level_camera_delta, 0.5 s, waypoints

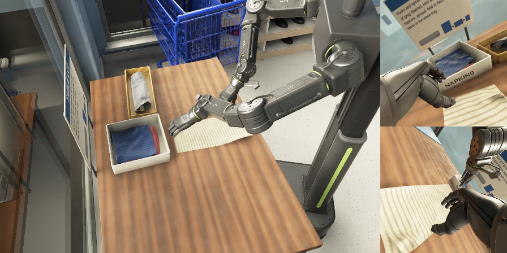R 139 1010 1032, -8 100 2, -74 -5 -68, 50, tips 13 8 104, 18 71 105, 3 71 105, -11 71 102, -23 73 92. L -86 1009 910, -22 96 19, 92 15 35, 46, tips 13 -10 104, 18 -68 105, 3 -69 105, -11 -69 102, -23 -71 92. Base. Camera 1906, -2 74 68, 100 3 0

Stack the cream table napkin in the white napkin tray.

R500500501500500500499t500499500i500500500 L500500501500500500501t500500500i500500500m500499501r500501500l499500500 B536432658
